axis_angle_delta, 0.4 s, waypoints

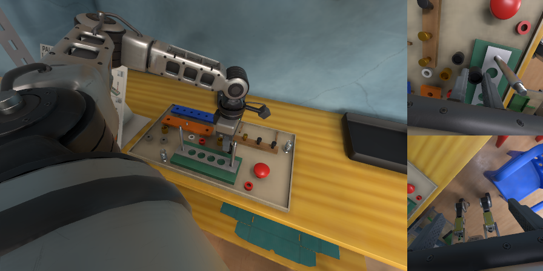R 393 -91 332, 0 0 -100, 0 -100 0, 110. L 387 338 87, 1 -1 -100, -86 -51 0, 24. Base. Head 53 45. Camera 89 65 515, 43 57 -70, 80 -60 0

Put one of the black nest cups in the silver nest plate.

right position: 0.0 0.0 0.0
left position: -5.1 1.5 -1.5; rotation: 0.23 0.97 -0.03 0.4; gripper: 1.5
base: 0.0 0.0 0.0
